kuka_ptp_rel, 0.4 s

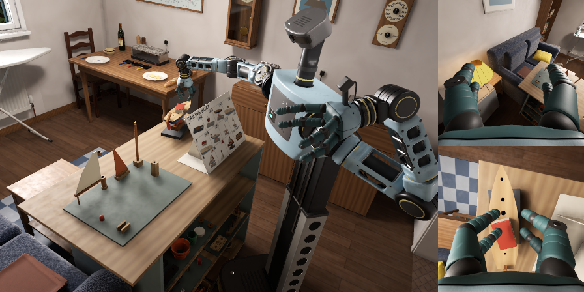R joints 35 80 -36 48 -108 84 -1, 329 -740 195, -12 -17 -98, -83 56 0, 33, tips 19 -25 132, 19 25 132, -19 24 131, -19 -24 131. L joints 116 127 -51 134 -65 72 -79, 305 406 618, 94 -10 -33, -9 -100 2, 112, tips 19 66 131, 19 -66 131, -19 -66 131, -19 66 131. Torso joints 900. Base. Camera 620 893 924, -26 -80 -54, -96 25 8

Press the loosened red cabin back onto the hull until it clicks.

R: PTP_REL {A1 0.50, A2 -1.84, A3 -0.06, A4 0.69, A5 0.23, A6 -0.99, A7 -5.23}
R: GRIP(58.9)
R: SET_thumb({thumb_x 0.0, thumb_y -8.0, thumb_z 0.0})
R: SET_index({index_x 0.0, index_y 8.0, index_z 0.0})
R: SET_middle({middle_x 0.0, middle_y 9.0, middle_z 0.0})
R: SET_ring({ring_x 0.0, ring_y -8.0, ring_z 0.0})
L: PTP_REL {A1 0.02, A2 -0.01, A3 0.14, A4 0.07, A5 0.05, A6 0.07, A7 0.10}
